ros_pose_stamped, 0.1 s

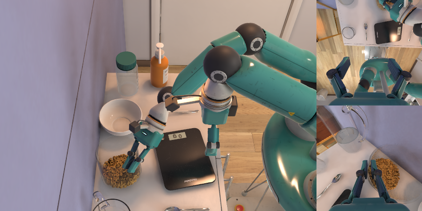R 679 103 119, 50 63 -60, 75 -65 -6, 8. L 480 163 369, 0 0 -100, 0 -100 0, 96. Camera 609 687 1114, -1 -64 -77, -100 0 1
right_pose: {position: {x: 0.6792, y: 0.1027, z: 0.1192}, orientation: {x: -0.820, y: -0.360, z: -0.394, w: 0.208}}
right_gripper: {position: 0.0084}
left_pose: {position: {x: 0.4797, y: 0.1635, z: 0.3692}, orientation: {x: 1.000, y: 0.000, z: -0.001, w: 0.001}}
left_gripper: {position: 0.0960}

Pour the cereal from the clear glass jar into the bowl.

right_pose: {position: {x: 0.6779, y: 0.0947, z: 0.1416}, orientation: {x: -0.836, y: -0.311, z: -0.388, w: 0.234}}
right_gripper: {position: 0.0000}
left_pose: {position: {x: 0.4794, y: 0.1633, z: 0.3693}, orientation: {x: 1.000, y: 0.000, z: 0.000, w: 0.001}}
